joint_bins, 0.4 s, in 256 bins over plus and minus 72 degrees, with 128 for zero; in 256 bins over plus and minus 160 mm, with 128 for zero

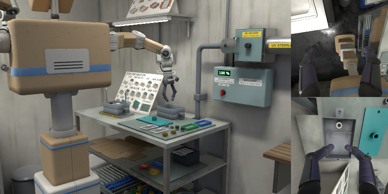R joints 101 58 110 70 59 20 44, 74 -730 126, -13 0 -99, -7 100 1, 28, tips 0 -23 146, 0 22 146. L joints 142 1 -129 82 -61 55 -103, 430 123 398, 1 0 -100, -1 -100 0, 126, tips 0 75 146, 0 -74 147. Torso joints 636. Base. Camera -1263 429 458, 80 -58 -18, -59 -81 -1

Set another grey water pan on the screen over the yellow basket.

126 131 131 124 127 129 128 57 128 128 128 128 128 128 128 128 128 128 128 128 128 255 128 128 128 128 128 128 128 128 128 128
